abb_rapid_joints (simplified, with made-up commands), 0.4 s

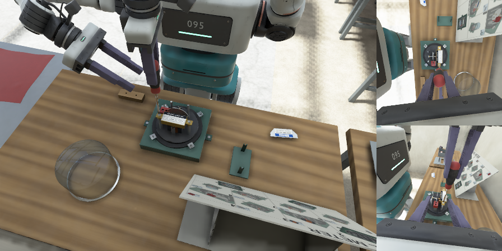R joints 116 83 -98 128 -37 61 131, 325 -134 1107, 2 83 -56, 100 -3 0, 56. L joints 156 -7 -123 77 -17 84 154, 355 -61 1167, 0 0 -100, 99 12 0, 29. Torso joints 338. Base. Camera 747 111 1586, -53 -11 -84, -22 97 1
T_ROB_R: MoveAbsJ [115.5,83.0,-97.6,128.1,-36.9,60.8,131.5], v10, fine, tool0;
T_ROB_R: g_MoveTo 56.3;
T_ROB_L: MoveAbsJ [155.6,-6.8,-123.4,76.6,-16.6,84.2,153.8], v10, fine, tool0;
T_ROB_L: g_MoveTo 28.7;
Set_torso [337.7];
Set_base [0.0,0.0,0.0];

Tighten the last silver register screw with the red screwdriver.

T_ROB_R: MoveAbsJ [115.5,82.9,-97.6,128.0,-36.9,60.8,131.4], v10, fine, tool0;
T_ROB_L: MoveAbsJ [154.1,-5.9,-122.1,77.7,-18.7,83.4,148.5], v20, fine, tool0;
T_ROB_L: g_MoveTo 18.7;
